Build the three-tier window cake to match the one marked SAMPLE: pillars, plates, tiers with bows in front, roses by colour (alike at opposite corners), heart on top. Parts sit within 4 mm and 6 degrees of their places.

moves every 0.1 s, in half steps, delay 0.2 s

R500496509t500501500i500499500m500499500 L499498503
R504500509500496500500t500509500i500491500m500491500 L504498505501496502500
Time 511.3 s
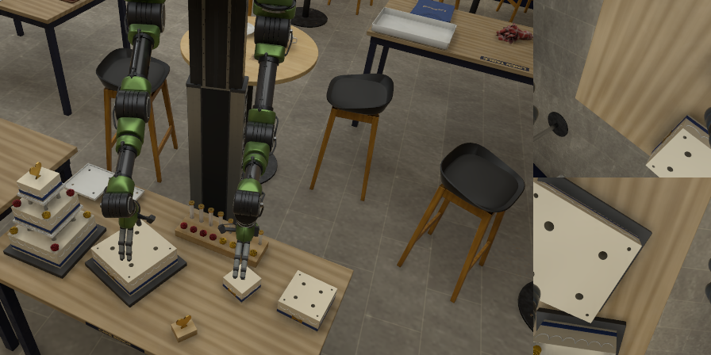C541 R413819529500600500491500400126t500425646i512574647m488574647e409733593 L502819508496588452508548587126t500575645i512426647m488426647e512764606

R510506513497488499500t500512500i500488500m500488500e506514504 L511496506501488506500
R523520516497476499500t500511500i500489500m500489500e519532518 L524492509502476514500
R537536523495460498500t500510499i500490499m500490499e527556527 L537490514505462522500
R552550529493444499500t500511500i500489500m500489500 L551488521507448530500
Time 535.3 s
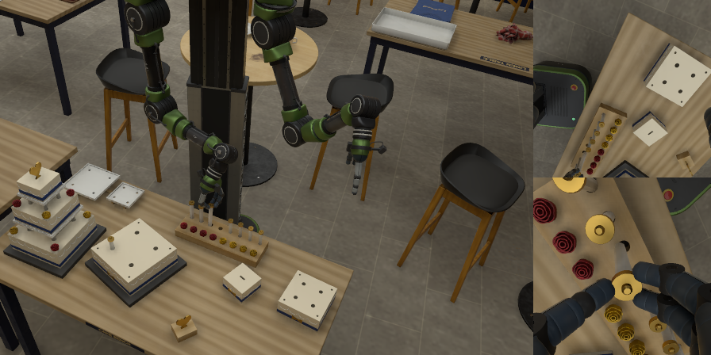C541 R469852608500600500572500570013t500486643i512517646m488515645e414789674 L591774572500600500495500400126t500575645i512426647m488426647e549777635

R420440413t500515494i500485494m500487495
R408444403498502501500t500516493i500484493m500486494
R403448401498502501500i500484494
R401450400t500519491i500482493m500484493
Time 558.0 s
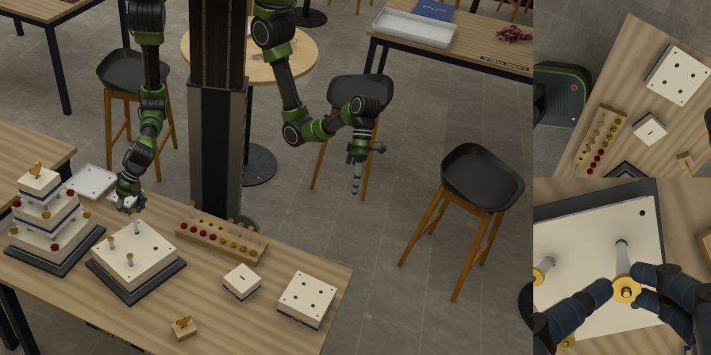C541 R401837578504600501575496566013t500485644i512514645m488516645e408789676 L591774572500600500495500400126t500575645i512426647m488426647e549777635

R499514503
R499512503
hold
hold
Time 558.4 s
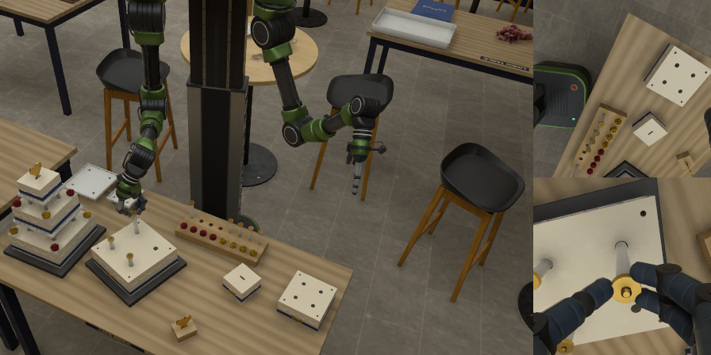C541 R402840578504600501575496566013t500485644i512514645m488516645e408789676 L591774572500600500495500400126t500575645i512426647m488426647e549777635

hold
hold
R499510503
R499522503
R497538503
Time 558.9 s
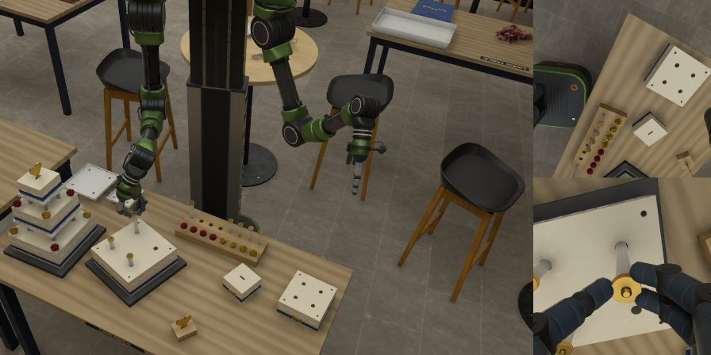C541 R402840578504600501575496566013t500485644i512514645m488516645e408789676 L591774572500600500495500400126t500575645i512426647m488426647e549777635

R497550503
R496556502
R498554501
R498542501i500486495m500482492
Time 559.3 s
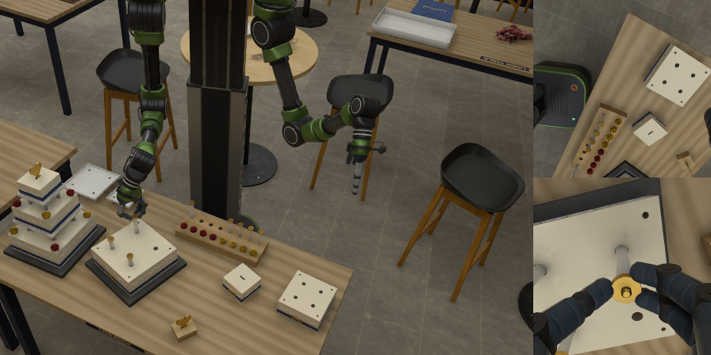C541 R402846579504600501575496566013t500485644i512514645m488516645e408789676 L591774572500600500495500400126t500575645i512426647m488426647e549777635

R499530503
R499516503
R499508503
hold
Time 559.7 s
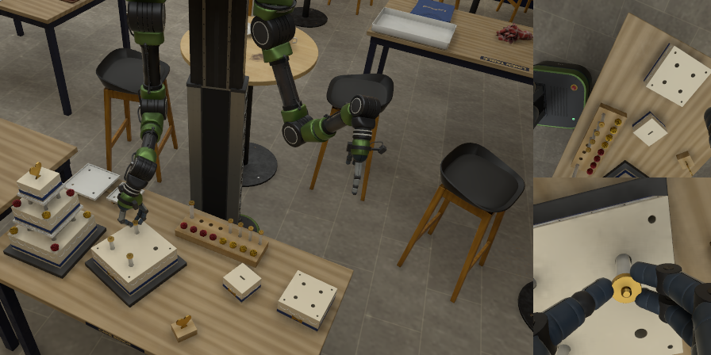C541 R401853578504600501575496566013t500485644i512515646m488516645e408789676 L591774572500600500495500400126t500575645i512426647m488426647e549777635

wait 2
Rt500509497i500493498m500491497
R498498501t500500501i500499500m500499500
Rt500499500i500501500m500501500
Rt500498500i500503500m500503500
Rt500497499i500504500m500504500
Rt500494500i500507500m500506500
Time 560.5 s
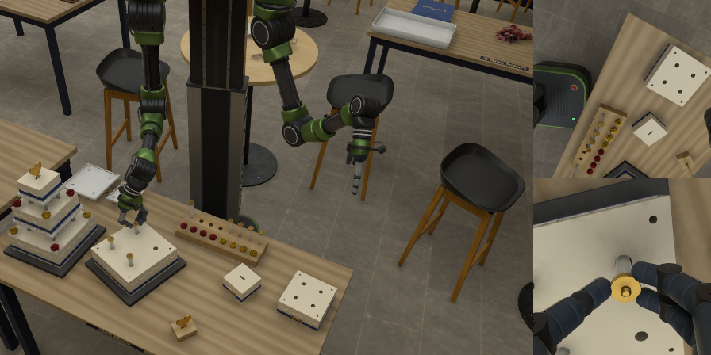C541 R402853578504600501575496566018t500483645i512517646m488519646e408789675 L591774572500600500495500400126t500575645i512426647m488426647e549777635

Rt500493500i500506500
R499498503t500495501
R499496503t500497501
R499486503m500500501
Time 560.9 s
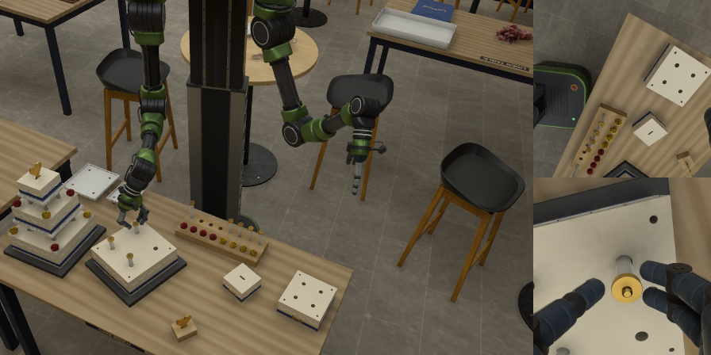C541 R401853578504600501575496566030t500476645i512523646m488524646e408789675 L591774572500600500495500400126t500575645i512426647m488426647e549777635

R500472504i500501500
R511458510500498500500
R526448519498496501500
R554452537498490501500
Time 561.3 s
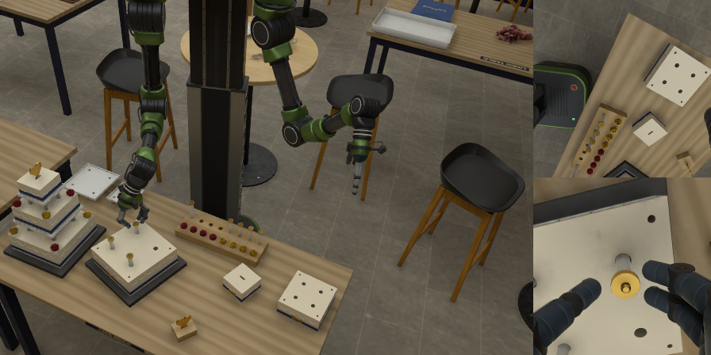C541 R402850579504600501575496566032t500475646i512524646m488524647e408789676 L591774572500600500495500400126t500575645i512426647m488426647e549777635

R580460556499486503500
R602474572499482503500
R613486581498482501500
R620494587500480500500
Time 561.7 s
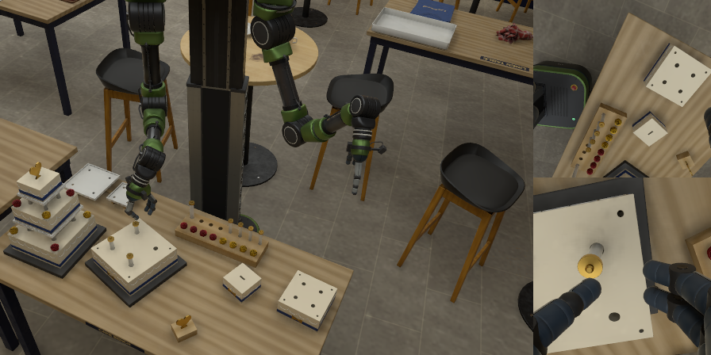C541 R413843586502600500571498571032t500475646i512524646m488524647e407789683 L591774572500600500495500400126t500575645i512426647m488426647e549777635

R621500589500480500500
R622502588500480500500
R621506589500480500500
R622506588502480499500
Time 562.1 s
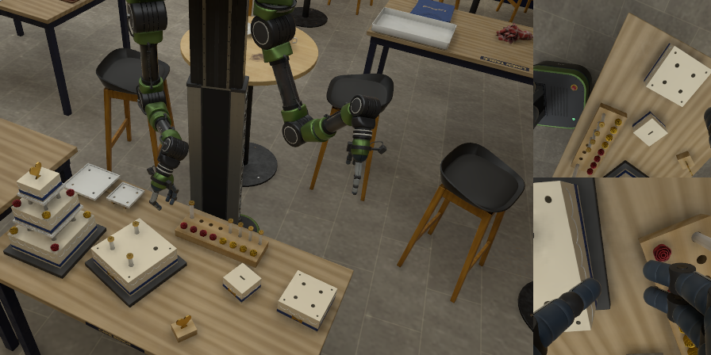C541 R432843599501600500563500578032t500475646i512524646m488524647e402788690 L591774572500600500495500400126t500575645i512426647m488426647e549777635

R622506588502480499500
R623508590502480499500
R623508590501480497500
R625508589499480498500
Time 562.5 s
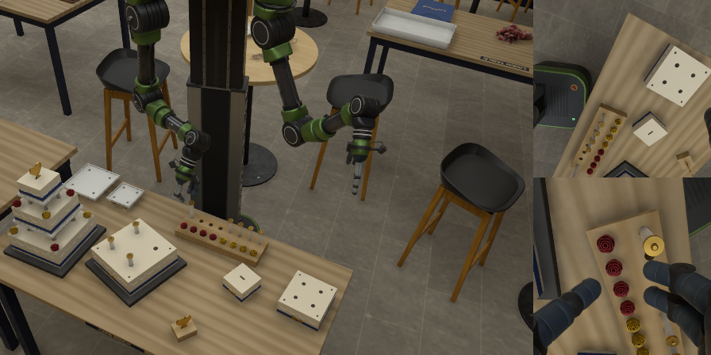C541 R451844612500600500554500584032t500475646i512524646m488524647e399788688 L591774572500600500495500400126t500575645i512426647m488426647e549777635

R624508587502480499500
R624508587502480499500
R622508588502480499500
R614508583500482500500
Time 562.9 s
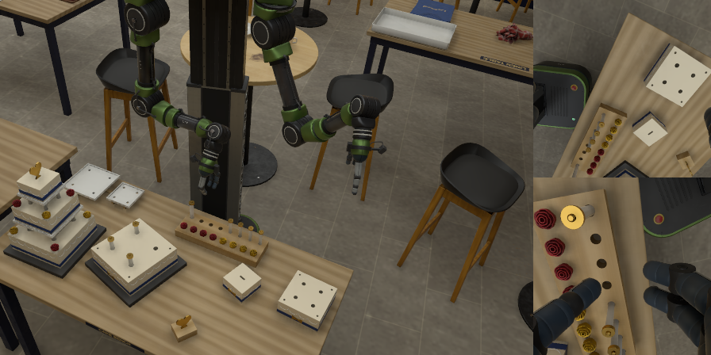C541 R471845626500600499544500590032t500475646i512524646m488524647e402789682 L591774572500600500495500400126t500575645i512426647m488426647e549777635

R601506573500484500500
R578504557502486499500
R556504543502490499500
R533502525
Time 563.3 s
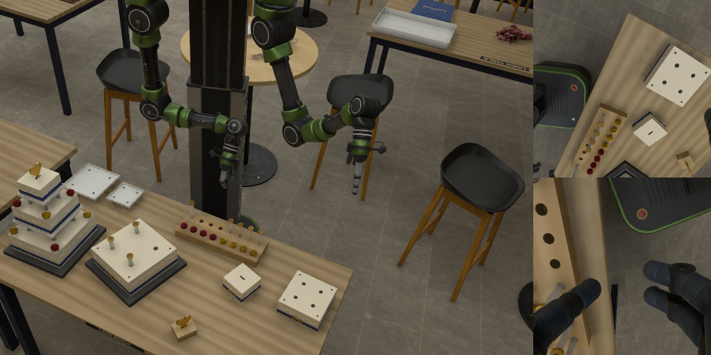C541 R488847637500600499536501593032t500475646i512524646m488524647e411789678 L591774572500600500495500400126t500575645i512426647m488426647e549777635

hold
hold
hold
hold
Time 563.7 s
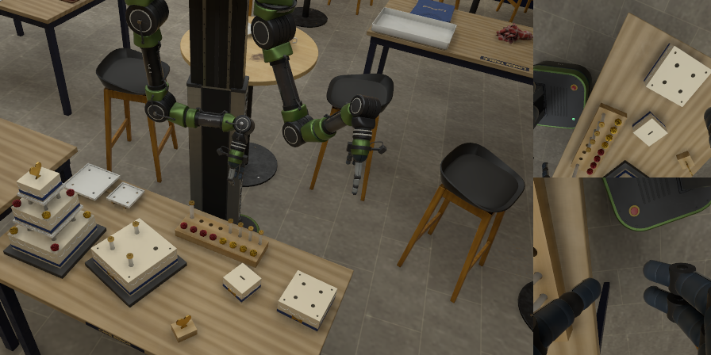C541 R492847640500600500534500594032t500475646i512524646m488524647e414789678 L591774572500600500495500400126t500575645i512426647m488426647e549777635

B502497499
R499498503 B508488497
B517476494
B525465491
B530456488
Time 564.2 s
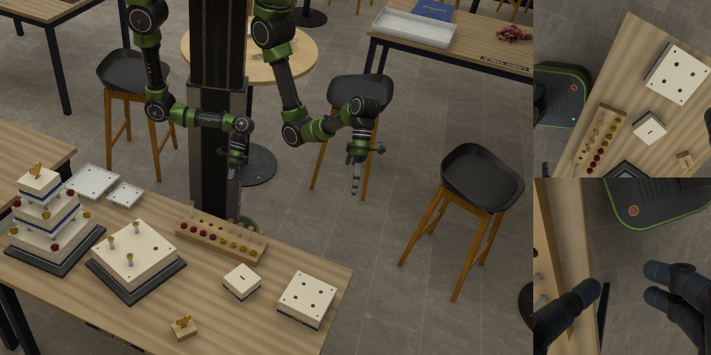C541 R490847639500600499534501594032t500475646i512524646m488524647e408789675 L588774570499600500494500400126t500575645i512426647m488426647e543777632

B533451486
B533451486
B531455488
B526462490
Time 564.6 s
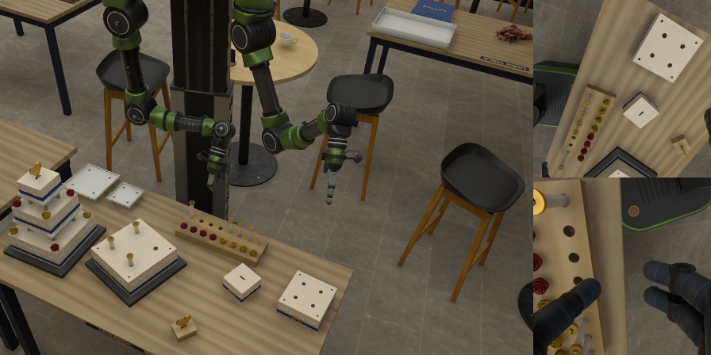C541 R466847627500600500538500593032t500475646i512524646m488524647e387789666 L561774554500600500490500400126t500575645i512426647m488426647e520777617

B519473492
B510485495
hold
hold
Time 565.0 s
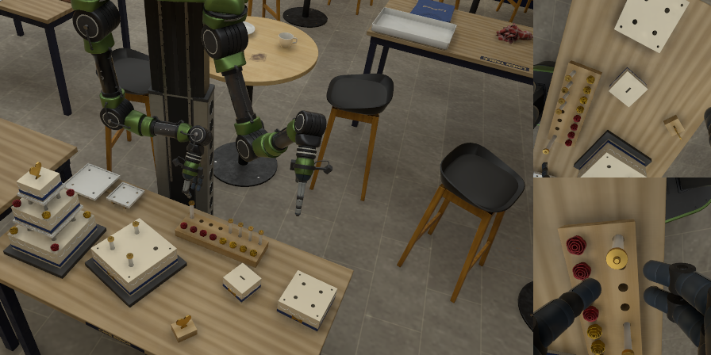C541 R449847618501600500540500592032t500475646i512524646m488524647e374789661 L542774542500600500488500401126t500575645i512426647m488426647e505777609

hold
hold
hold
hold
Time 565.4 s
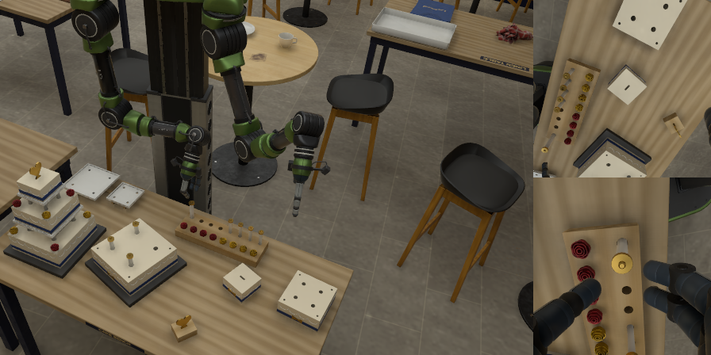C541 R450847619500600500540501592032t500475646i512524646m488524647e374789661 L544774543500600500488500401126t500575645i512426647m488426647e506777609

hold
hold
hold
hold
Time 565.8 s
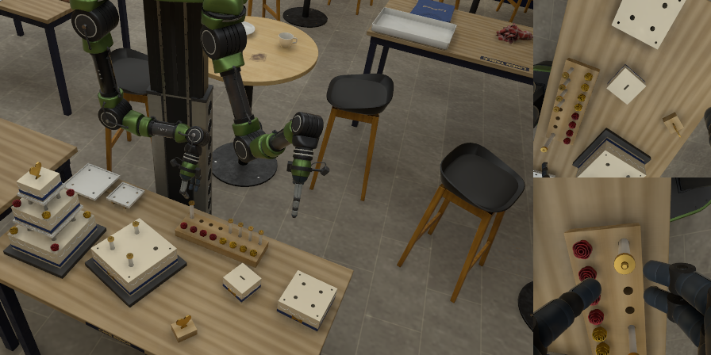C541 R448847618500600500540500592032t500475646i512524646m488524647e374789661 L542774542500600500488500401126t500575645i512426647m488426647e505777609

hold
hold
R496500502
E502499
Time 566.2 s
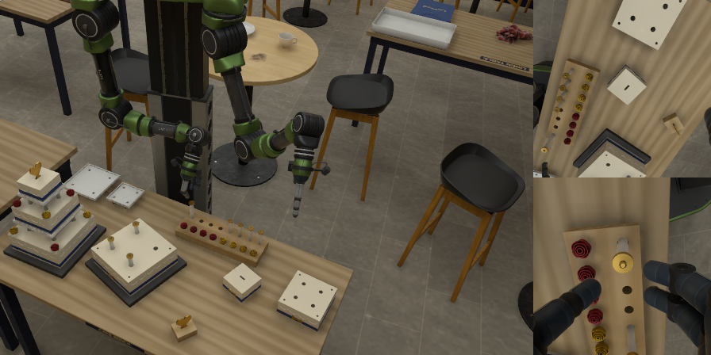C541 R449847618500600500540500592032t500475646i512524646m488524647e374789661 L543774543500600500488500401126t500575645i512426647m488426647e505777609

E518494
E544485
E567477
E572475
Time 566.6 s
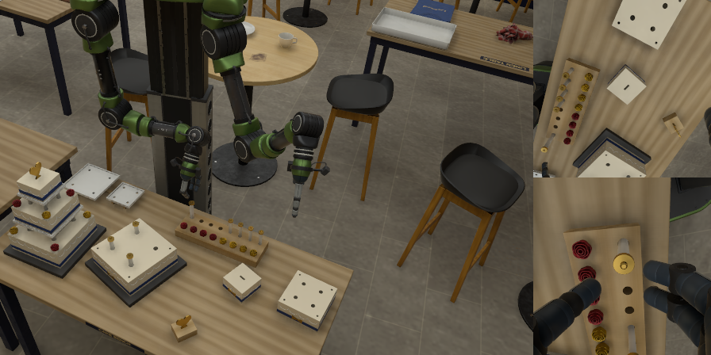C541 R449847618500600500540500592032t500475646i512524646m488524647e374789661 L543774542500600500488500401126t500575645i512426647m488426647e505777609

E554481
hold
hold
R498498502
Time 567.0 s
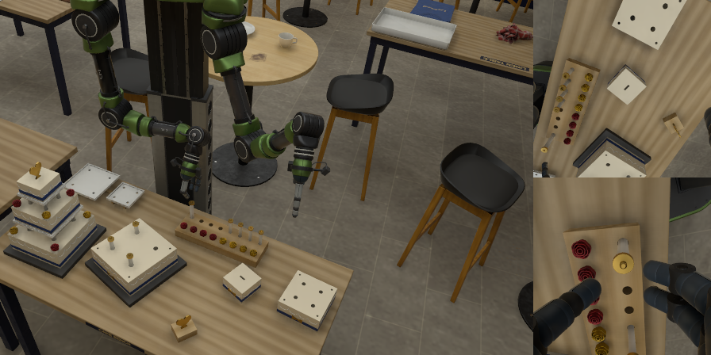C541 R449847618500600500540500592032t500475646i512524646m488524647e374789661 L543774542500600500488500401126t500575645i512426647m488426647e505777609

hold
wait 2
R500508500
R502520500
R502538500
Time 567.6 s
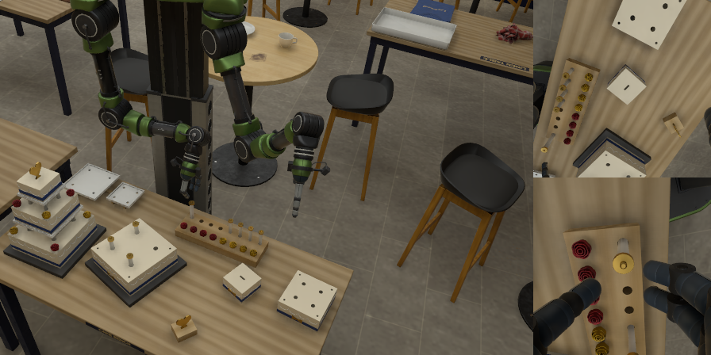C541 R449847618500600500540500592032t500475646i512524646m488524647e374789661 L543774543500600500488500401126t500575645i512426647m488426647e505777609

R502550500
R500556500
R500554500
R500544500
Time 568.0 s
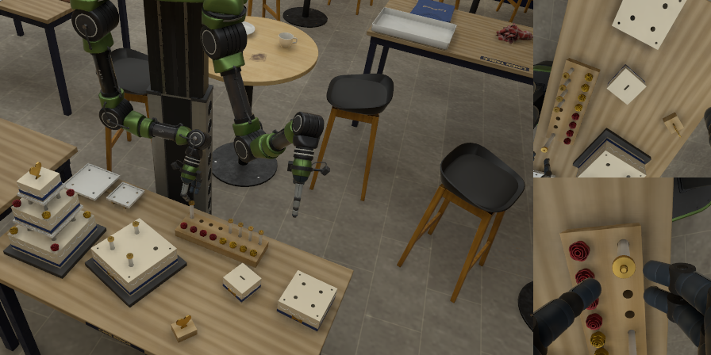C541 R449853618500600500540500592032t500475646i512524646m488524647e375789660 L543774542500600500488500401126t500575645i512426647m488426647e505777609

R498532502
R498520502
hold
hold
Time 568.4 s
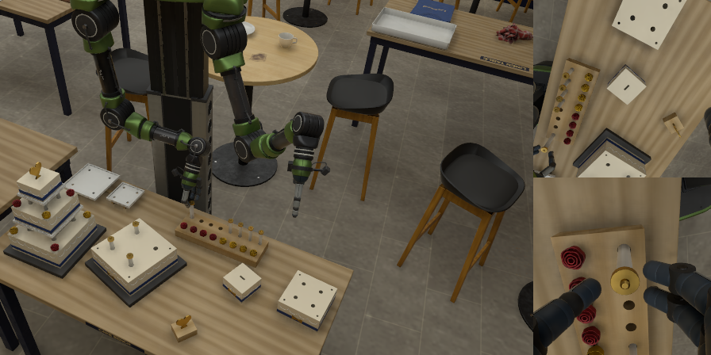C541 R450860618500600500540500592032t500475646i512524646m488524647e376789660 L543774542500600500488500401126t500575645i512426647m488426647e505777609

hold
hold
Rt500505500i500492500m500494500
Ri500490500
Rt500505500i500496500m500494500
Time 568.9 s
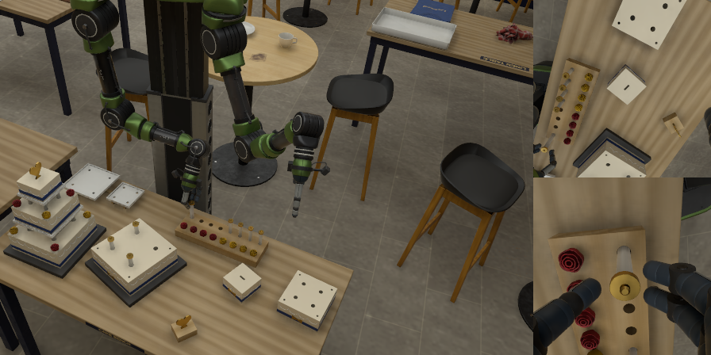C541 R449861618500600500540500592030t500476646i512523646m488523647e376789660 L543774542500600500488500401126t500575645i512426647m488426647e505777609

Rt500505500i500495500m500494500
Rt500503500i500500501m500499500
Rt500507498i500494499m500494498
Rt500514494i500489496m500489496
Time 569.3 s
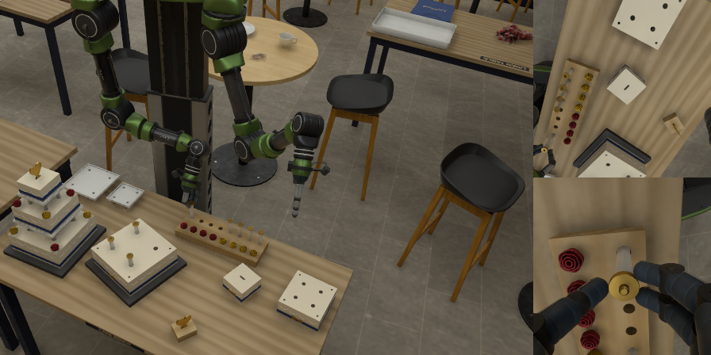C541 R449861618500600500540500592018t500481646i512517647m488517647e376789660 L543774542500600500488500401126t500575645i512426647m488426647e505777609

Rt500517492i500485494m500486494
R498492502t500514494i500487495m500488495
R498482502m500487495
R498470502t500514494i500487495
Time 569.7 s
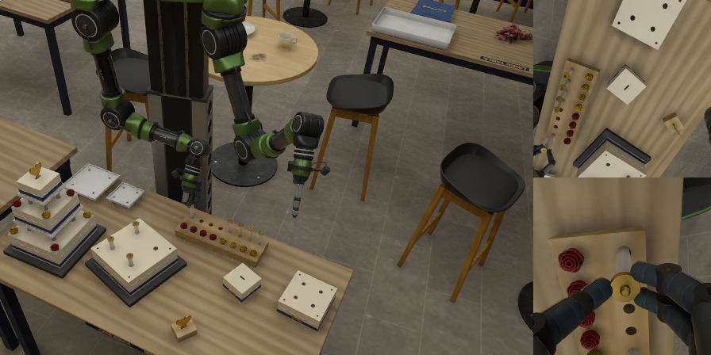C541 R449861618500600500540500592014t500484644i512515646m488516646e376789660 L543774542500600500488500401126t500575645i512426647m488426647e505777609

R500458502i500486495m500486495
R495450493
R489442480
R476438455500502500500
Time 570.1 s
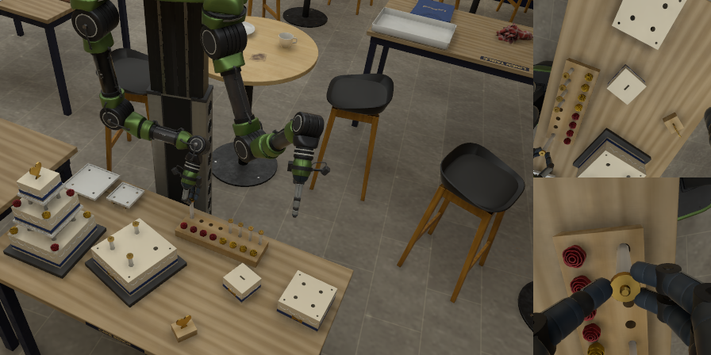C541 R449855617500600500540500592014t500484644i512515646m488515646e375789660 L543774543500600500488500401126t500575645i512426647m488426647e505777609

R466438429
R456440408500504500500
R448442395
R445444387
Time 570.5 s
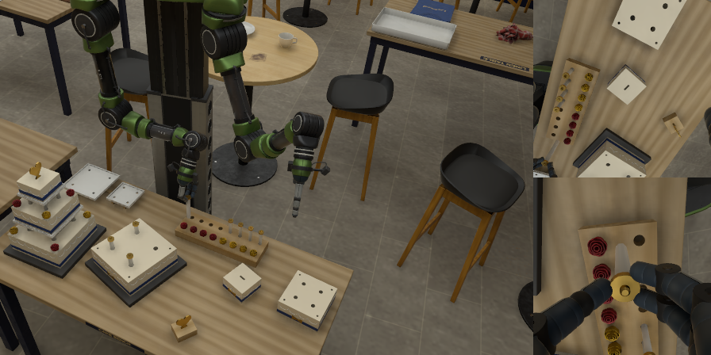C541 R445846608500600500541500591014t500484644i512515646m488515646e374789660 L543774543500600500488500401126t500575645i512426647m488426647e505777609

R444448384500502500500
R444450384500504500500
R442454382
R440462380
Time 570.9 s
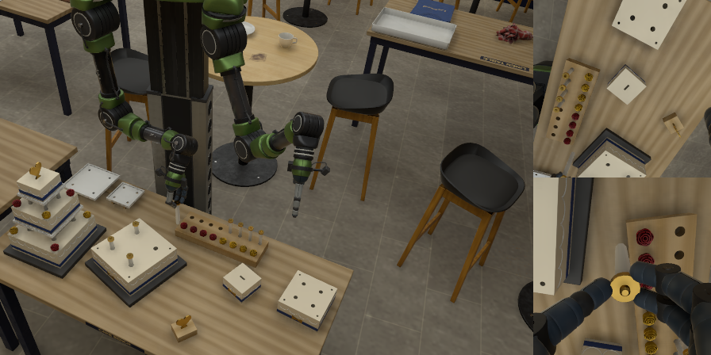C541 R437837590501600501542499591014t500484644i512515646m488515646e375789657 L543774542500600500488500401126t500575645i512426647m488426647e505777609

R440474380498502500500t500513495i500487495m500487495
R443486386498504502500
R449498399
R461510423496502503500
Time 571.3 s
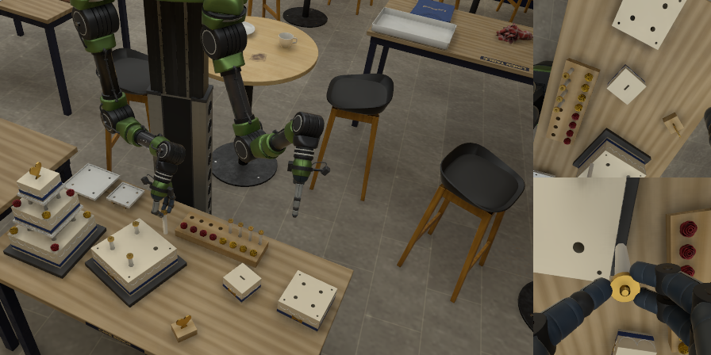C541 R428833571501600501544498590014t500484644i512515646m488515646e378788650 L543774542500600500488500401126t500575645i512426647m488426647e505777609

R474520454
R486520478
R493514493
hold
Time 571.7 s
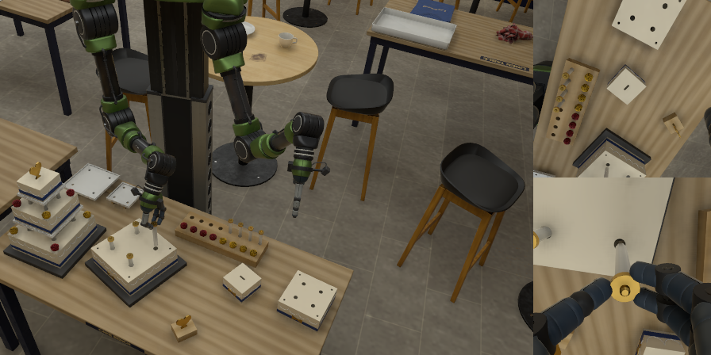C541 R423835560500600501545500590014t500484644i512515646m488515646e380787646 L543774542500600500488500401126t500575645i512426647m488426647e505777609

hold
R498500502
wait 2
R498502502504500497500
R498504502508500497500
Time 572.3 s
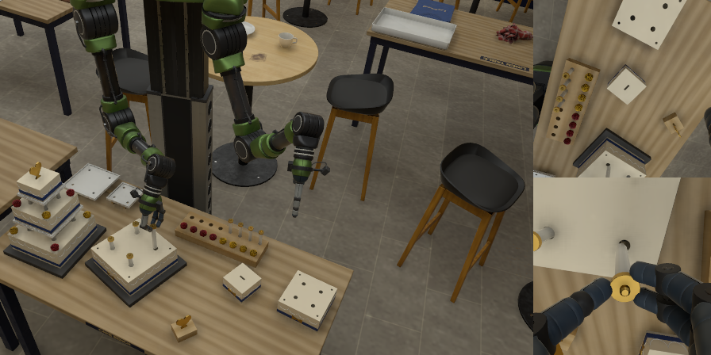C541 R423836560499600500545500590014t500484644i512515646m488515646e380787646 L543774542500600500488500401126t500575645i512426647m488426647e505777609

R498508500
R498510500
R498512502
R498512502
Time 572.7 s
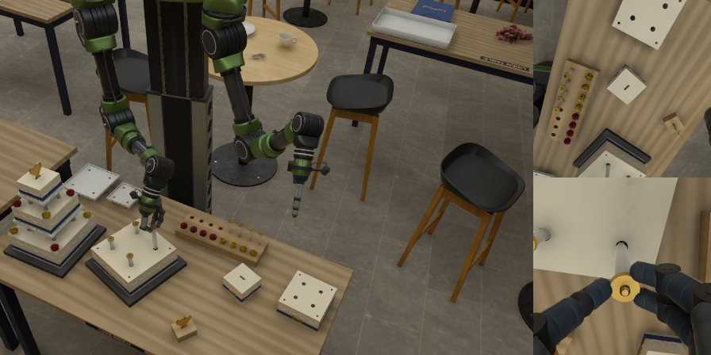C541 R423837560501600503545497589014t500484644i512515646m488515646e380786645 L543774542500600500488500401126t500575645i512426647m488426647e505777609

R498514502
R498512502
R498508502
R498504502
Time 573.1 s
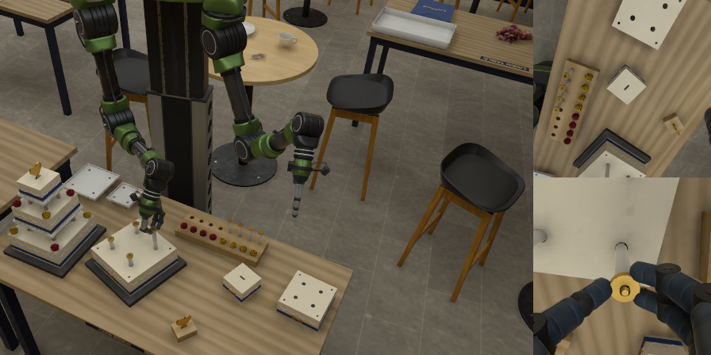C541 R423839560501600503545497589014t500484644i512515646m488515646e380786645 L543774543500600500488500401126t500575645i512426647m488426647e505777609

hold
hold
hold
R498508502
R498520502
